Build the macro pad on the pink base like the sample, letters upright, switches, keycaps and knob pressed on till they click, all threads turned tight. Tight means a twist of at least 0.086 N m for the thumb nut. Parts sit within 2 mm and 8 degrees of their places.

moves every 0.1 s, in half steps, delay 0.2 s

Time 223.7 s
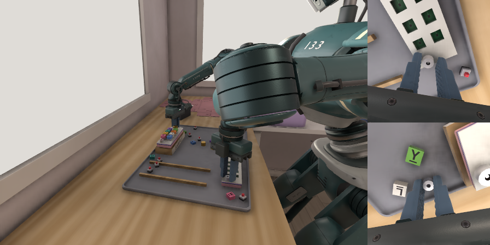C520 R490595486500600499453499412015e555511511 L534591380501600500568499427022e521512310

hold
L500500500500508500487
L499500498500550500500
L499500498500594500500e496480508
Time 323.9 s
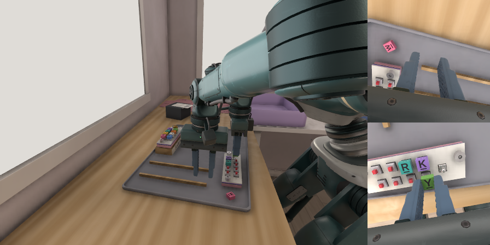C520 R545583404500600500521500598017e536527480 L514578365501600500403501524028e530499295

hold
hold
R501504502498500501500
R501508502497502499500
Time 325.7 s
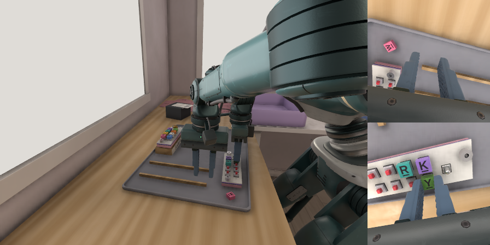C520 R545587403500600499524501597017e537529479 L514578365501600500403500523028e530499295

R500490500 L482486492
R497484503500498500500 L466474483
R486486520500490500500 L461470480
R470490541500480500508 L463472482
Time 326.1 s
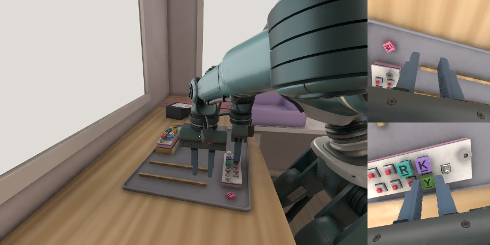C520 R545587403500600499524501597020e537529479 L512577364501600500403501523028e530499295

R455496564500470500500 L477482489
R444500578502462499500
R440504586500458500500
R438506587500456500500
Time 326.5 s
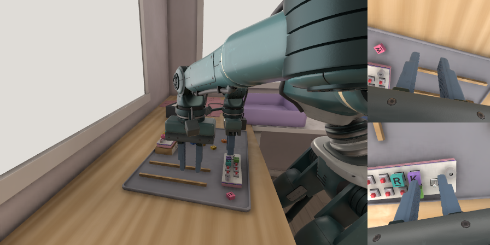C520 R539584412500600499509501600028e540525488 L505571361501600500403500523028e532497293

R438506587501458502500
R438508587501458502500
R440510586501456502500
R441510584500458500500
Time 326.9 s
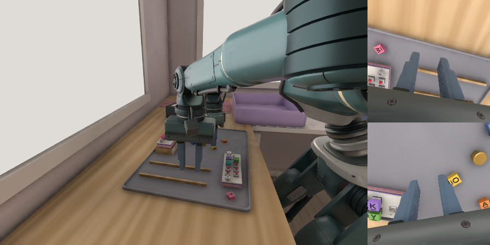C520 R525585431500600499478501597028e549520503 L505571361501600500403500523028e532497293

R451512569502466499500
R464512552501474502500
R482508526501486502500
R495502508
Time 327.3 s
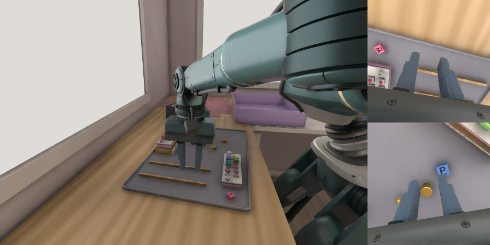C520 R513587449500600500450501586028e555518510 L505571361501600500403500523028e532497293

hold
hold
hold
R499518498
R499534498
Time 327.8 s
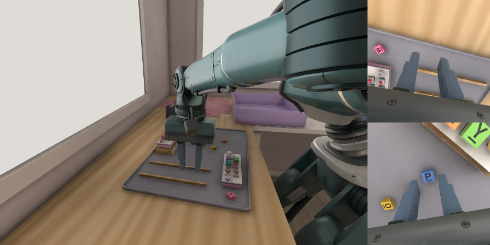C520 R510588453499600500445500583028e556518511 L505571361501600500403500523028e532497293

R500528500
R500514500
hold
hold
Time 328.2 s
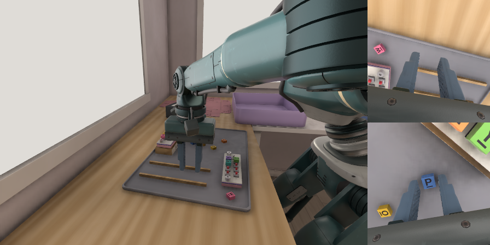C520 R510593453500600500445500583028e556520510 L505572361501600500403500523028e532497293

R500500500500498500472
hold
hold
hold
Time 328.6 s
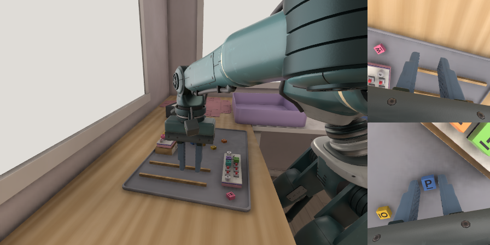C520 R510594452499600500444500583023e556521510 L505571361501600500403500523028e532497293

hold
R500494500
R503488497500502500500e498488501
R511482477500510500500
R521480452500518500500
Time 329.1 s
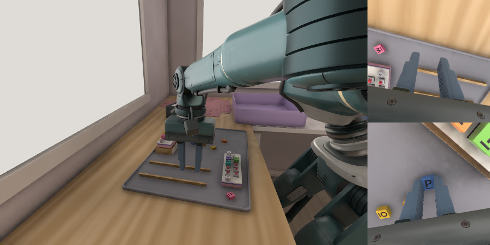C520 R510593452500600500444500583017e556520510 L505571361501600500403500523028e532497293

R532480426500526500500
R541478408500530500500
R544478400499534498500
R543480399499536498500
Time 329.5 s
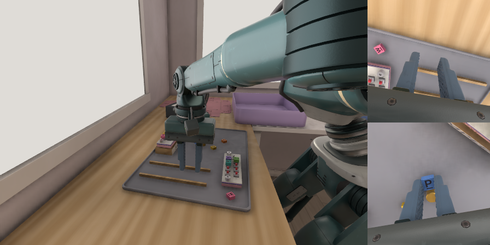C520 R515589443499600500455500589017e552519507 L505572361501600500403500523028e532497293

R543480399500536500500e451502431
R546480400500536500500
R544486400500536500500
R542496401499536498500
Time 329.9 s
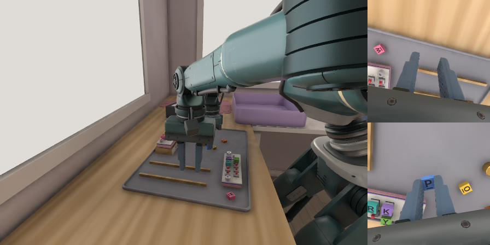C520 R524584420500600500480500598017e542521493 L505572361501600500403501523028e532497293

R544500400499536498500
R543500403498534501500
R534500419498528501500
R525500442500520500500
